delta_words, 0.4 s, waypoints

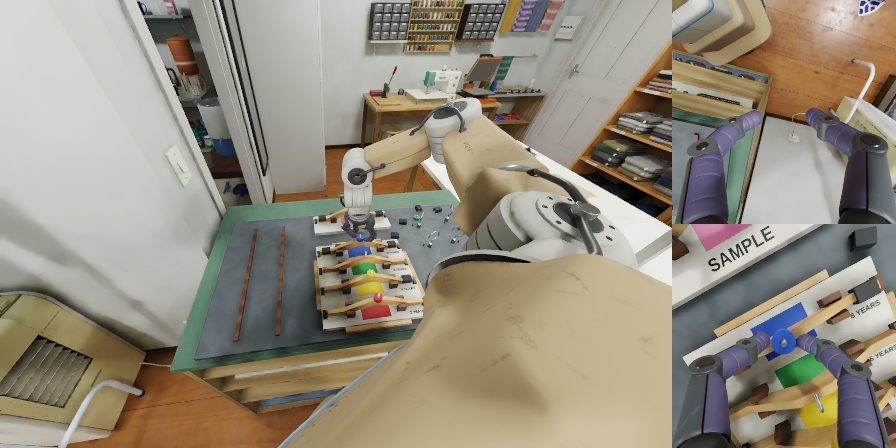R 83 549 523, 12 95 29, 92 0 -38, 26, tips 0 -22 146, 0 21 147. L -434 422 -31, 0 100 -1, -91 0 -42, 41, tips 0 29 146, 0 -29 146. Base. Head -48 43. Camera 649, 0 68 73, 100 0 0

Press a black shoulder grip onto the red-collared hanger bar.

R up 3 near 1 open 8t500496500i500504500 L right 0i500499500 B500500500
